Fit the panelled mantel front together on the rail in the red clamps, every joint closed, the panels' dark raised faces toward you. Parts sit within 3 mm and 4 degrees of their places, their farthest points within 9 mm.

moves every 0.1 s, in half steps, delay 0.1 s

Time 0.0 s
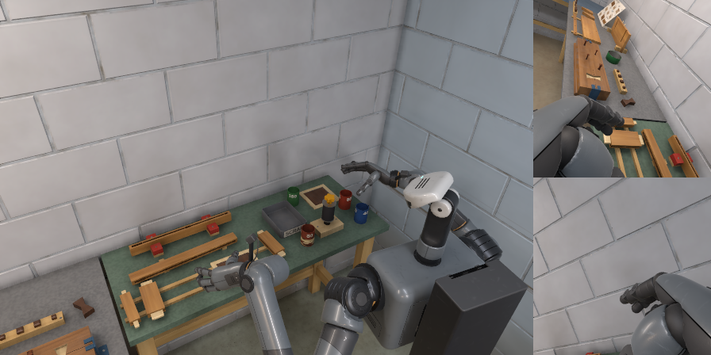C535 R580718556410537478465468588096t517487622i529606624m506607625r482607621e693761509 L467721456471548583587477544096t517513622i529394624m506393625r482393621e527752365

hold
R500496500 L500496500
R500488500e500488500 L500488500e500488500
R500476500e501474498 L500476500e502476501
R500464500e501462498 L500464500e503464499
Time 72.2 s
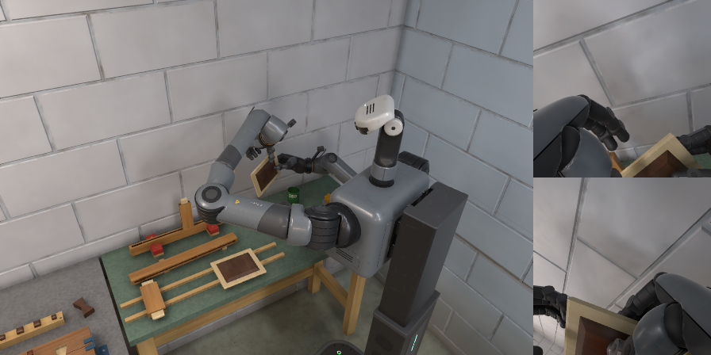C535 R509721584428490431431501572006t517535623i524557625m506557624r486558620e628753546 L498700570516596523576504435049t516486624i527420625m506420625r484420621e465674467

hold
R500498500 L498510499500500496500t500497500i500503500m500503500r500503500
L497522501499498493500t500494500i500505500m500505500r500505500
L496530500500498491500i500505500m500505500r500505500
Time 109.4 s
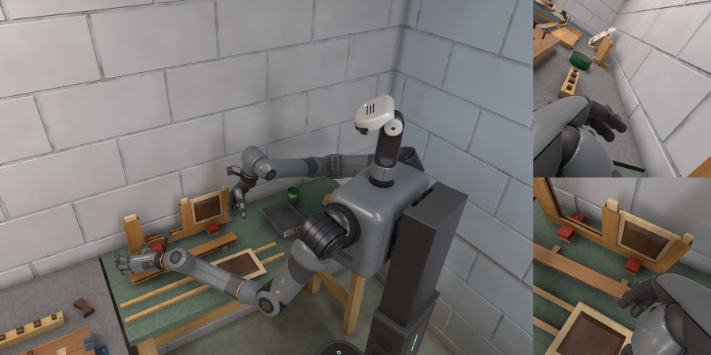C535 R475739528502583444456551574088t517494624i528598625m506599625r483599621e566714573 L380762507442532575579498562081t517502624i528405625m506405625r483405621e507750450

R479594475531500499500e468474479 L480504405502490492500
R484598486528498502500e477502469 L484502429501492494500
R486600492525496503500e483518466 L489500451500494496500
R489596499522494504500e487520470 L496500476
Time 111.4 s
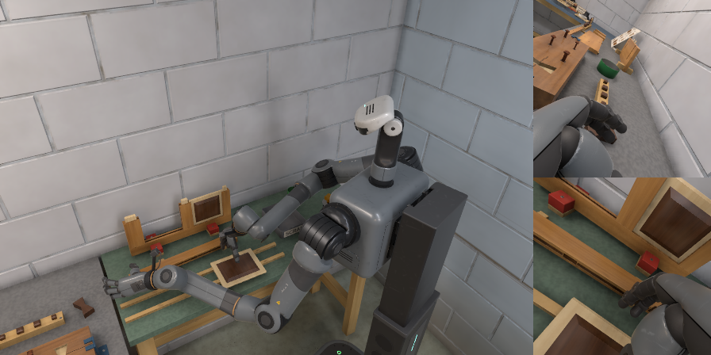C535 R468781523502598479452520585088t517494624i528598625m506599625r483599621e556713560 L378763486439535571573491568075t517499624i528407625m506408625r483408621e507749435

R499530493501500503500 L573514470512492475500t500490500i499510500m500510500r501510500
R506522487 L584514466513494471500t500497500i500503500m500505500r500505500e553500438
R512512479 L586512462517494468500t500497500i500503500m500503500r500503500e552496436
R518502471 L588512461518496466500t500497500e554492439
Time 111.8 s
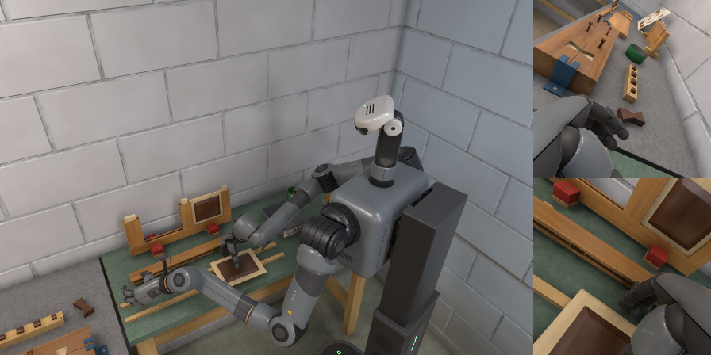C535 R468786521501598479451519585088t517494624i528598625m506599625r483599621e556716557 L393767479442539571565470570054t517489624i527417625m506419625r484419621e517751425

R522498462 L588514461517500468500t501485499i499508499m500505499e556490440
R525498454 L591514460517500468500t500500499i500500499m500501500e558484441
R528500453e497502492 L593516457517502468500t500503500i500499500m500499500e562478442
R527500455m500497500e492492494 L594518458520504467500i500498500m500498500e565474444
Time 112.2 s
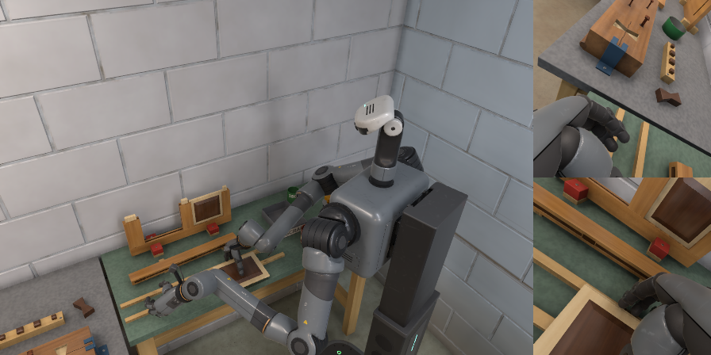C535 R473786513501598480452518586090t517494624i528599625m506602625r483599621e557718556 L413770471451543576554447565045t517482623i526421624m506421625r484420621e529749413

R525502456m500497500e487484494 L594522459520504470500e566470447
R521502459m500498500e485478495 L595526465520504470500e568466452
R517498468e485476495 L596530469520504470500e568464457
R511486485e490480502 L597534476521504472500e567462465
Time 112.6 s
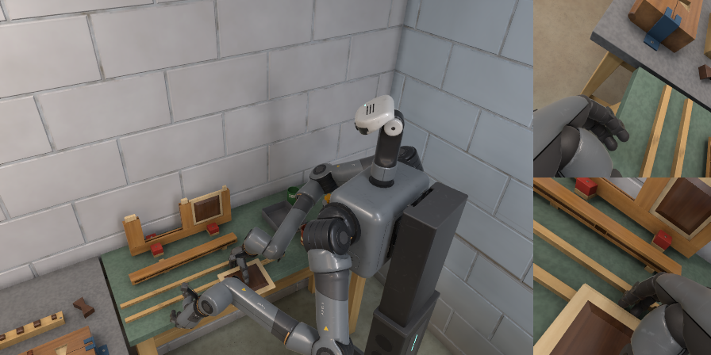C535 R478786504501598480451518585088t517494624i528599625m506599625r483599621e554715554 L434775463462541583542427554050t517486624i527420625m506420625r484420621e544743402

R502472501e496484509 L597538481523504473500
R497452507e496480514 L598540488523506473500
R497440505m500501500e495476515 L597540496524506476500
R499444502 L597540505523504478500
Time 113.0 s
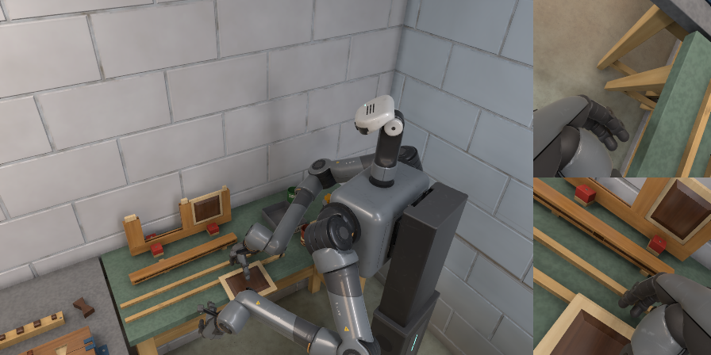C535 R479778503501598479451519585088t517494624i528599625m506598625r483599621e553711556 L455783460473532591527412539050t517486624i527420625m506420625r484420621e559735395

R499458502 L597538514524504480500
R500478500 L595536528526504481500
L590534539526504481500
R499500502 L580528550525504483500
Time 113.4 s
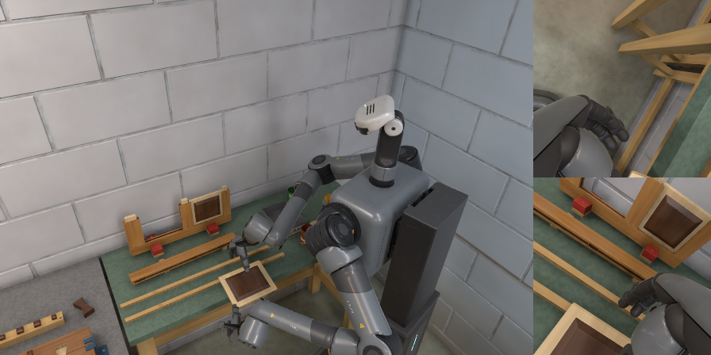C535 R479771503501598479451519585088t517494624i528599625m506599625r483599621e552707558 L476791465478518596514403521050t517486624i527420625m506420625r484420621e571729395

R499500502 L569522556524504487500
L550514549519504491500
L533508533513502495500
L515504516
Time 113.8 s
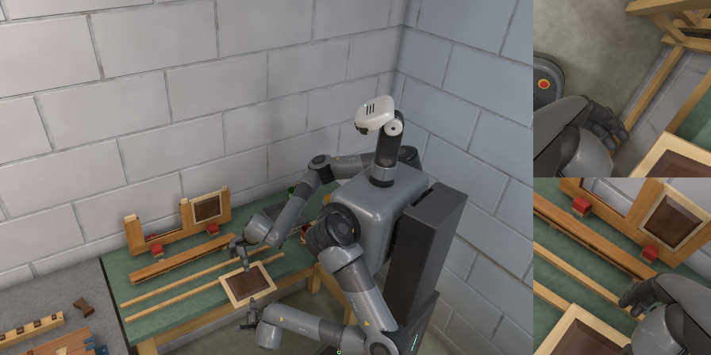C535 R478771504501598479451519585088t517494624i528599625m506599625r483599621e552707558 L489795475482504598506400505050t517486624i527420624m506420625r484420621e576728397

L505502504501502498500
hold
L498500499500500500500
R502500501t500502500i500497500m500497500r500498500 L499500502t500497500i500503500m500503500r500503500
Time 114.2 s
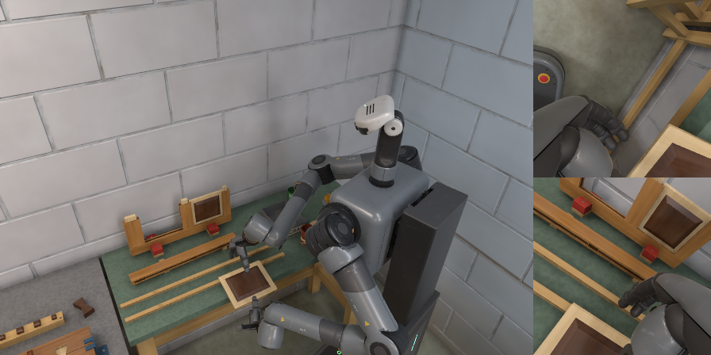C535 R478771503501598479451519585088t517494624i528599625m506599625r483599621e552707558 L490795477482503598505400504050t517486624i527420625m506420625r484420621e576728398

R512498512497496497500t500508500i499492500m500492500r501492500 L499500513t500494500i500505500m500505500r500505500
R528496526493492490500t500511500i499488500m500488500r501489500 L500500524497500501500m500505500r500505500e488504497
R553498533489488486500t500510500i499489500m500488500r501489500 L499500535t500496500i500505500m500505500r500506500e480504491
R575504532485484480500t500509500i499490500m500489500r501489500 L498500539t500496500i500505500m500505500r501506500e485510500
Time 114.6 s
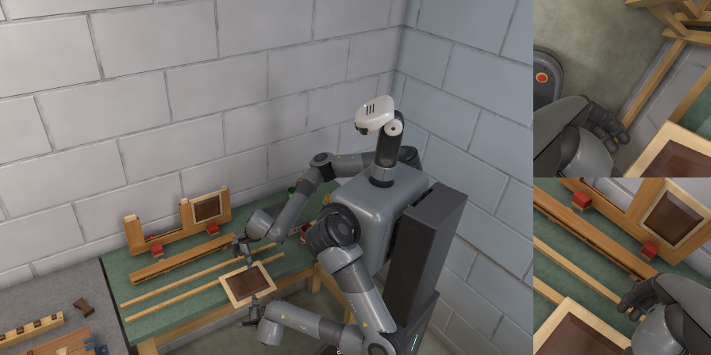C535 R483770507506597477449523583069t517504624i527588625m506589625r484590621e554707562 L490795480482504598506400505040t517481624i526425625m506425625r485425621e575729398

R592510520486480478500t500509500i500496500m500495500r500495500 L497498536t500496500i500505500m500505500r501506500e494518513
R600512508489478477500t500502500i500496500m500496500r500495500 L497496531t500496500i500504500m500505500r501506500e499518517
R605514502494476475500t500502500 L497496530t500496500i500504500m500505500r501506500e497516516
R603512501497476472500t500502500 L496496527t500496500i500504500m500505500r501506500e490512507
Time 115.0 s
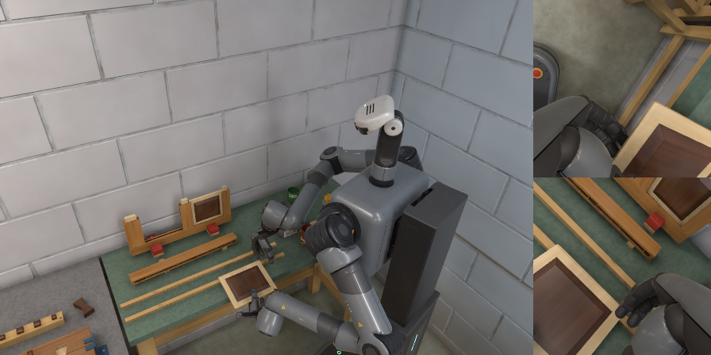C535 R503772511525592470442539572054t517511624i527581625m506581625r484582621e565708574 L489795488482504598506400505029t517477624i526431625m506431625r486433621e573732399

R602510507502476472500 L495498526t500495500i500504500m500505500r501506500e485508500
R600508513504476473500i500498500m500499500 L494498522t500495500i500504500m500505500r501506500e484506497
R602504518506476472500t500507499i500495499m500497499 L496498514t500498500i500504500m500505500r501506500e492504498
R600502522508478473500t500500499i500501500m500501500 Lt500501500i500505500m500505500r501506499e498502499
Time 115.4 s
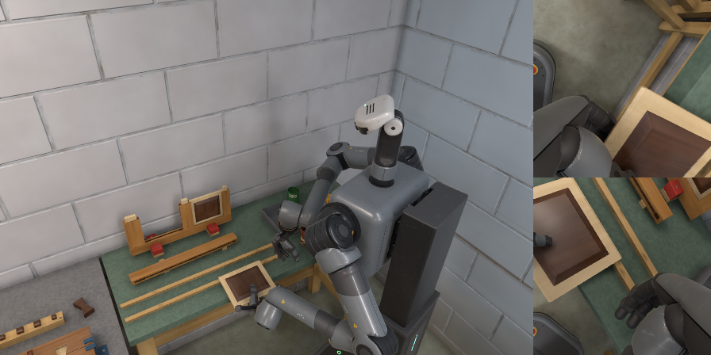C535 R526774513546586477438549561049t517513624i526579625m506579625r484580621e572708581 L488794492482504598506400505020t517473624i525436624m506438625r486440621e570734400

R597500525509478476500i500502500m500501500 L500498504m500505500r501506499
R586498524510480478500t500497500 Li500505500m500506500r500505500
R566498519508484482500i500501500 Li499505500m500506500
R543498511505490489500 Li499506500m500506500r500499500
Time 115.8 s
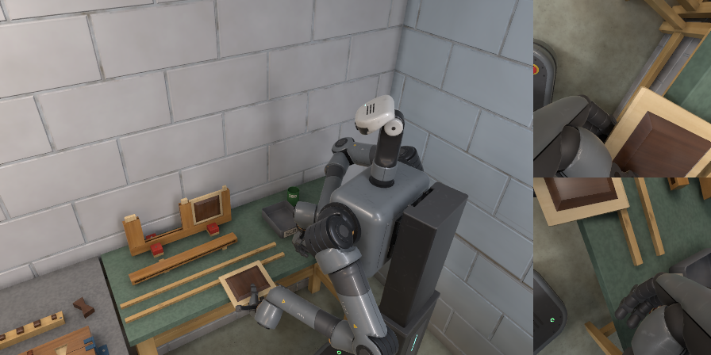C535 R546773518562578491438556555050t517513623i527579625m506580625r484580621e578705586 L488794492482504598506400505016t517474624i525440625m506444625r487446622e570734400

R522500506503496495500 L499498506500500500500i499507500
R505500503 L499496506i499507499m500501499
L498486504t501481495i499508496m500505497r500503499
L497476501t503466488i499514493m500510495r500504498
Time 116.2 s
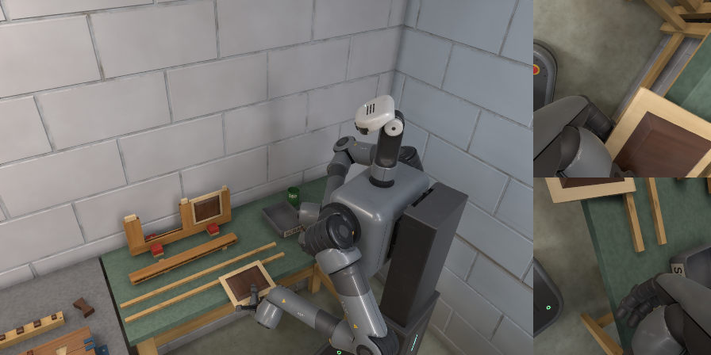C535 R550773519565576494438557554050t517513623i527580625m506580625r484580621e579705587 L488794492482504598505400505011t517474624i524446625m506447625r487445621e570734400

L500470496t505458480i499519490m500514492r500506497
L501466494t504466485i499516492m500513493r500505498
R500500500500498500500 L502470492t503472489i499514494m500512494r500502499
L502476492t503471488i499515493
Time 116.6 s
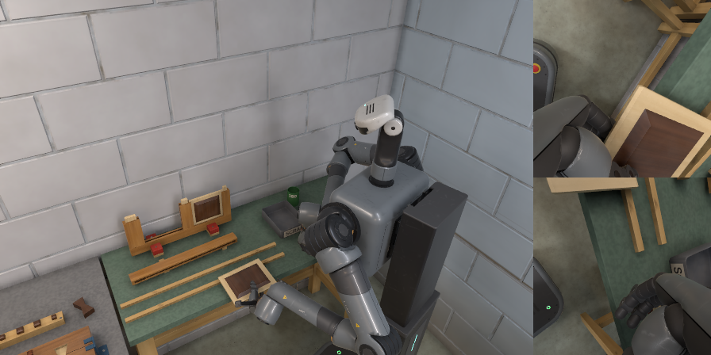C535 R550773519565576494438557554050t517513623i527580625m506580625r484580621e579705587 L488788492482504598505400505006t517469623i524446624m506447625r487448620e571732399

L500486496t503467485i499518491m500513493r500502499
L500494500t504463482i498520490m500514492r500503499
Lt504461481m500515492
Li498521489
L500498500501500503500t504462481m500515491r500503499
